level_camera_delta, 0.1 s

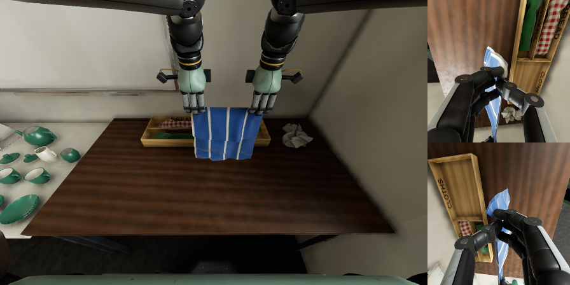R 149 271 426, 0 99 14, 1 14 -99, 0, tips 0 -3 143, 23 1 143, 0 13 148, -23 4 145. L -59 271 430, 1 99 14, 0 -14 99, 0, tips 0 4 142, 23 -1 143, 0 -13 148, -23 -4 145. Base. Head 0 46. Camera 617, 0 72 70, 100 0 0

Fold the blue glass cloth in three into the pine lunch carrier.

R505503505500500501500t500510494i500500500m500488496r500497499 L504503505499500501500t500491495i500500500m500512495r500503498 B538467498
